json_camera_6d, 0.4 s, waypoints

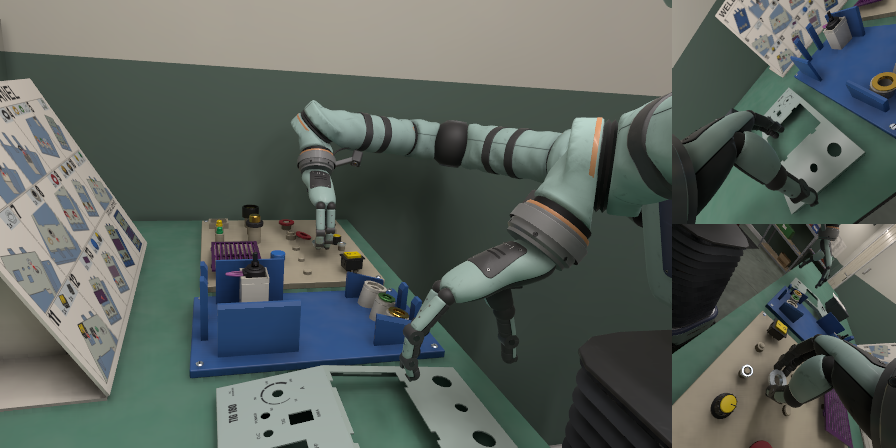R -23 26 831, -7 95 29, 10 30 -95, 20, tips 13 22 104, 20 55 105, 5 56 105. L 111 119 440, -6 95 29, 97 -1 25, 81, tips 13 9 103, 18 -88 104, 3 -89 105. Base. Camera 294, 7 -95 -29
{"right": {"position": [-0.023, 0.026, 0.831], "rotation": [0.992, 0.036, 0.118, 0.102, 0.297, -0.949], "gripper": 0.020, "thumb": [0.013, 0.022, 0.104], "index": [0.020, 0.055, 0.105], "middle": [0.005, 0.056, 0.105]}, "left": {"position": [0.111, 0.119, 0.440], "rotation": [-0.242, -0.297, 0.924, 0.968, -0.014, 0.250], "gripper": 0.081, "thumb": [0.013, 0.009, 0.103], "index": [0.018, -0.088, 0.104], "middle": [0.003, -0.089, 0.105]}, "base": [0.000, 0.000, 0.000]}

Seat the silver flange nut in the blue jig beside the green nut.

{"right": {"position": [-0.003, 0.017, 0.786], "rotation": [0.983, 0.148, -0.105, -0.138, 0.235, -0.962], "gripper": 0.006, "thumb": [0.013, 0.034, 0.101], "index": [0.019, 0.050, 0.104], "middle": [0.005, 0.051, 0.103]}, "left": {"position": [0.111, 0.119, 0.440], "rotation": [-0.242, -0.297, 0.924, 0.968, -0.014, 0.250], "gripper": 0.081, "thumb": [0.013, 0.009, 0.103], "index": [0.018, -0.088, 0.104], "middle": [0.003, -0.089, 0.105]}, "base": [0.000, 0.000, 0.000]}
